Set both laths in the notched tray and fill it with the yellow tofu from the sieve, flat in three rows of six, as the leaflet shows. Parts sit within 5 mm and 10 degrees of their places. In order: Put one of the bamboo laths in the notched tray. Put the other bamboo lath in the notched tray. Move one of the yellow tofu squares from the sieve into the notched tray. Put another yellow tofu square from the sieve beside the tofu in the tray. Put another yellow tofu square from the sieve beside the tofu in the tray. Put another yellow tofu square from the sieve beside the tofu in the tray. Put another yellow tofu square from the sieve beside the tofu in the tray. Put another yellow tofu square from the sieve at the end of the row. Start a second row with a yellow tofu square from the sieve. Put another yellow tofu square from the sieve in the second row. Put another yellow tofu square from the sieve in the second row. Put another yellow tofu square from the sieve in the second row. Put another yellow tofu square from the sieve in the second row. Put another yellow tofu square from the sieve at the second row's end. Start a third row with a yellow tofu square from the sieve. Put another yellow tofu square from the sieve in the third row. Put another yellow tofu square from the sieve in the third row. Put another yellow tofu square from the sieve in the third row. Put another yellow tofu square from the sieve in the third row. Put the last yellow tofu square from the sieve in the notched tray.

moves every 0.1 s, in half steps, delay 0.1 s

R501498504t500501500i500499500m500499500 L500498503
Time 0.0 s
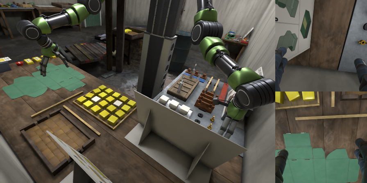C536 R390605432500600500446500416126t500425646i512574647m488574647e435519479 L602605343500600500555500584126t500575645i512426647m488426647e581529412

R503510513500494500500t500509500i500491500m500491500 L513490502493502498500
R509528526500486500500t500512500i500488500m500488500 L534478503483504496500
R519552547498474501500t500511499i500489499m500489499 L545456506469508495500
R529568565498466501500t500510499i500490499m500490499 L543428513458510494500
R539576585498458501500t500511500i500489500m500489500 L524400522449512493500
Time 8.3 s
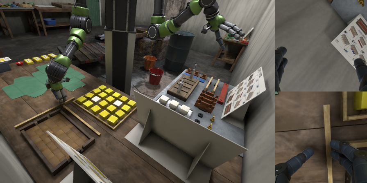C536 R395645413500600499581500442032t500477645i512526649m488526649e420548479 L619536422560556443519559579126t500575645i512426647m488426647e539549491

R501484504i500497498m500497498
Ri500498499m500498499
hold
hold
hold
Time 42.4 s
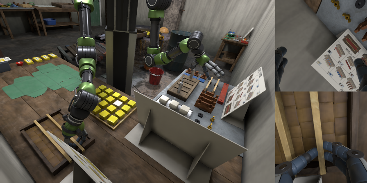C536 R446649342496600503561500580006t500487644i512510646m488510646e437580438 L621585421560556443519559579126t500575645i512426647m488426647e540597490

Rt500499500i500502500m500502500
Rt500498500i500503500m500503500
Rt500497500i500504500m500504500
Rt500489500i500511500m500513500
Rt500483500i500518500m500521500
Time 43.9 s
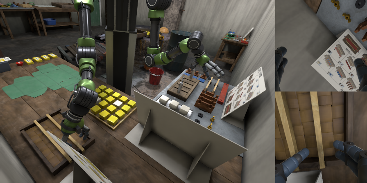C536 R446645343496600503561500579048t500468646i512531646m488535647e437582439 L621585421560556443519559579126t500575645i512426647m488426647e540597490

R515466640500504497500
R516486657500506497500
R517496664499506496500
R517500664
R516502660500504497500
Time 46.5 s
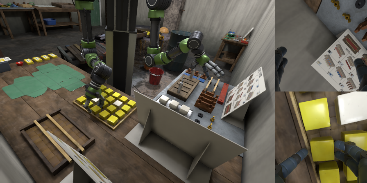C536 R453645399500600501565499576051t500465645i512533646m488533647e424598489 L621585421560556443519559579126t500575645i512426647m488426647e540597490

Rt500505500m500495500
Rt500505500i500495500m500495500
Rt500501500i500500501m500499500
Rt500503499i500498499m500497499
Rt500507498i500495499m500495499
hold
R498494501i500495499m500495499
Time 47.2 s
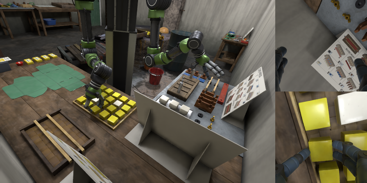C536 R453645399500600501564499576041t500471645i512529647m488529647e424598489 L621585421560556443519559579126t500575645i512426647m488426647e540597490

R498474501m500494499
R493450498
R469434482
R440432464500498500500
R409452443
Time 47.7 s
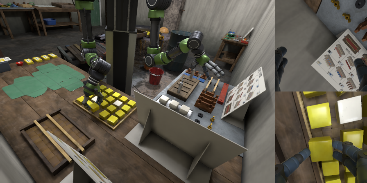C536 R451637398500600500564499576041t500471645i512529647m488529647e424598488 L621585421560556443519559579126t500575645i512426647m488426647e540597490

R388474430498496501500
R375490422
R370496422498496501500
R369498420
R369498420498496501500
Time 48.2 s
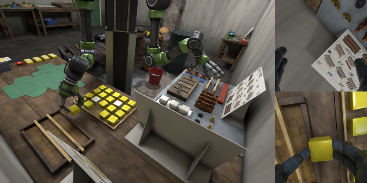C536 R426633382501600501562499578041t500471645i512529647m488529647e425597480 L621585421560556443519559579126t500575645i512426647m488426647e540597490

R370498422
R371498421498496501500
R374500424498496501500
R379502427
R398504440
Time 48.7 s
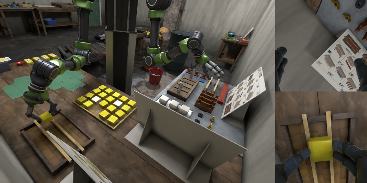C536 R399633365501600501560499580041t500471645i512529647m488529647e420594465 L621585421560556443519559579126t500575645i512426647m488426647e540597490

R420506453498498501500
R452504472
hold
hold
hold
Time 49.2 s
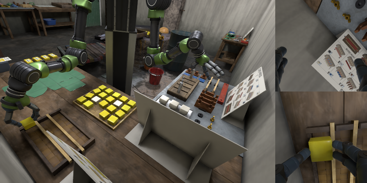C536 R386634357500600501559499580041t500471645i512529647m488529647e415590455 L621585421560556443519559579126t500575645i512426647m488426647e540597490

R501498502498500501500
hold
R501506502
R503518503
R502530506
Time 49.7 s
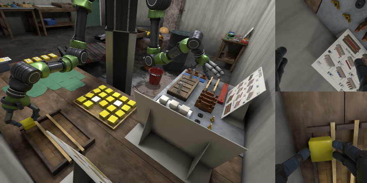C536 R386635357500600500559500580041t500471645i512529647m488529647e415591455 L621585421560556443519559579126t500575645i512426647m488426647e540597490

R502538506
R500538503
R497538503
R497532503
R497524503
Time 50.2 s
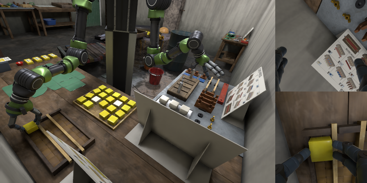C536 R386643358500600500559500580041t500471645i512529647m488529647e415591456 L621585421560556443519559579126t500575645i512426647m488426647e540597490

R500514503
hold
R501502502
hold
hold
R498498501
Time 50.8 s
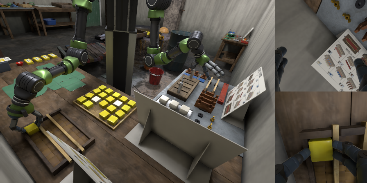C536 R386645358500600500559500580041t500471645i512529647m488529647e415591456 L621585421560556443519559579126t500575645i512426647m488426647e540597490

Rt500504499i500496499m500496499
Rt500501500i500499500m500499500
Rt500499500i500501500m500501500
Rt500498500i500502500m500502500
Ri500502500m500502500
hold
R501494502
R504472505t500499500
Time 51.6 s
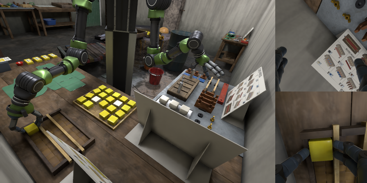C536 R386645358500600500559500580046t500468645i512531647m488531647e415591456 L621585421560556443519559579126t500575645i512426647m488426647e540597490

R515450508
R551444522
R592454540
R626472552
R643486559
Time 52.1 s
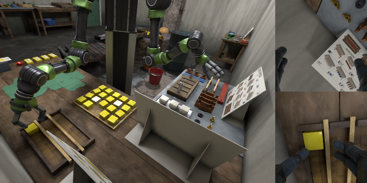C536 R393637361499600500559501580047t500468645i512531647m488531647e418592460 L621585421560556443519559579126t500575645i512426647m488426647e540597490

R648496562
R648500562502502499500
R648500562
R647500561
R647498561
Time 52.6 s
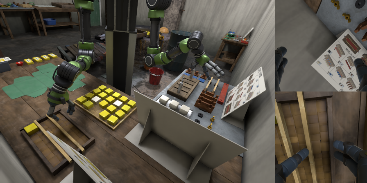C536 R424636373499600500560501580047t500468645i512531647m488531647e425596472 L621585421560556443519559579126t500575645i512426647m488426647e540597490

R648500562
R646498559
R639500557
R618500549
R592500540
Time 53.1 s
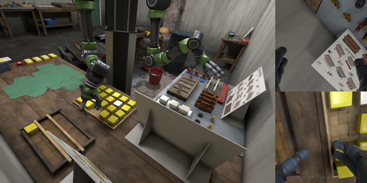C536 R453636384499600499560501580047t500468645i512531647m488531647e430596476 L621585421560556443519559579126t500575645i512426647m488426647e540597490

R555500524
hold
R505500503500500497500
hold
hold
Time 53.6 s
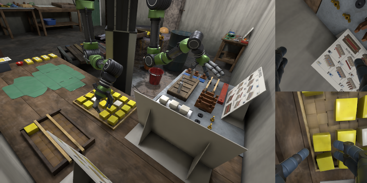C536 R468636390499600500560501580047t500468645i512531647m488531647e433596476 L621585421560556443519559579126t500575645i512426647m488426647e540597490

R498498501
R498508501t500498500i500502500m500502500
R498526501500502500500
R498538501i500502500
R498540501
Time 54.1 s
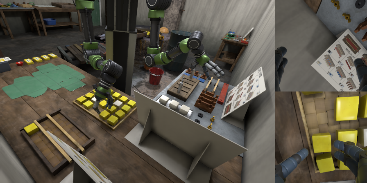C536 R468638390500600500561500579049t500466645i512533647m488533647e432596476 L621585421560556443519559579126t500575645i512426647m488426647e540597490

R498532501
R497524500
R496516498
R496510498
R496506498
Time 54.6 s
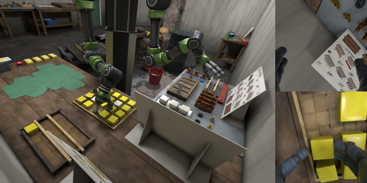C536 R468644390500600500561500579050t500466645i512533647m488533647e432596477 L621585421560556443519559579126t500575645i512426647m488426647e540597490

hold
hold
R498500501
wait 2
Rt500504500i500495500m500495500
hold
Rt500504500i500495500m500495500
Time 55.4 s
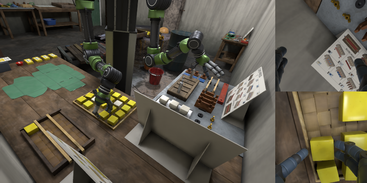C536 R468645390500600500561500579049t500466645i512532647m488532647e432596476 L621585421560556443519559579126t500575645i512426647m488426647e540597490

Rt500504500i500495500m500495500
Rt500501500i500499500m500499500
Rt500504499i500497499m500497499
Rt500506499i500495499m500495499
hold
R498484501t500507499m500495499
R498460501i500495499
R481438490
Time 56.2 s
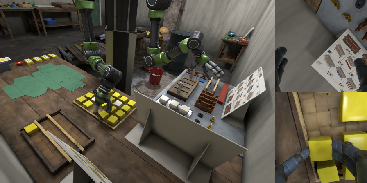C536 R468644390500600500561500579041t500470645i512528647m488528647e432596476 L621585421560556443519559579126t500575645i512426647m488426647e540597490

R451430474
R414442455
R387466439
R370486432503498500500
R364496427
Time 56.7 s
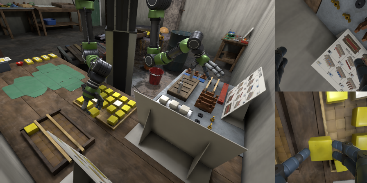C536 R453633382501600500561500579041t500470645i512528647m488528647e431596474 L621585421560556443519559579126t500575645i512426647m488426647e540597490

R362498426
R362498426
R362498426
R364498427
R365500429
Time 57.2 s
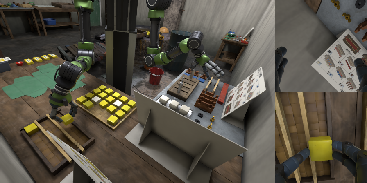C536 R424633365501600502560498580041t500470645i512528647m488528647e426594464 L621585421560556443519559579126t500575645i512426647m488426647e540597490

R368502429498498501500
R380504437
R403506449
R433504465
R464502483
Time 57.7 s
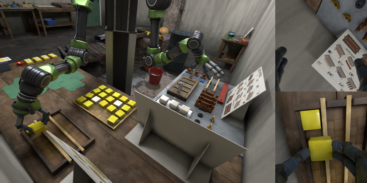C536 R400634353501600502559498580041t500470645i512528647m488528647e419589451 L621585421560556443519559579126t500575645i512426647m488426647e540597490

hold
hold
hold
R501498502497500500500
hold
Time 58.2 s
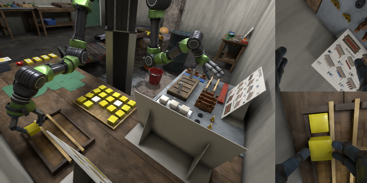C536 R396634350500600501559499580041t500470645i512528647m488528647e417588449 L621585421560556443519559579126t500575645i512426647m488426647e540597490

hold
R498510504
R500522506
R500534506
R498538504
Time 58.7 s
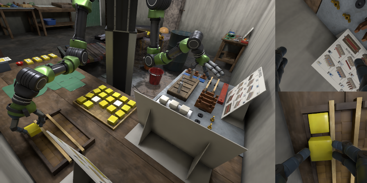C536 R396637350500600500559499580041t500470645i512528647m488528647e418588450 L621585421560556443519559579126t500575645i512426647m488426647e540597490

R497538503
R495534504
R495526504
R497518503
R498510501
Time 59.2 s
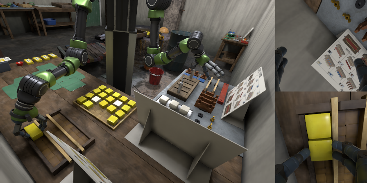C536 R396644351500600501559499580041t500470645i512528647m488528647e417589450 L621585421560556443519559579126t500575645i512426647m488426647e540597490

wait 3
Rt500503499i500497499m500497499
Rt500501500i500499500m500499500
Rt500498500i500502500m500502500
Rt500498500i500503500m500503500
Rt500498500
hold
R501484504
